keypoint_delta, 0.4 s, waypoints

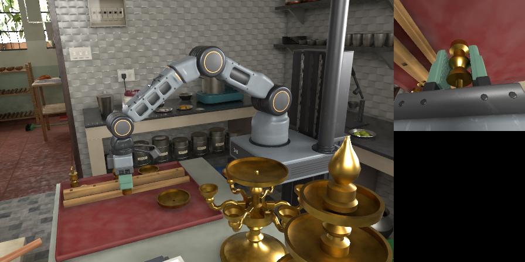R -238 440 865, -1 100 0, 23 0 -97, 29. Base. Camera 528, -1 31 95, 100 3 0

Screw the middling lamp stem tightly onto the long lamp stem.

R599419492504501471496501530 B500500500
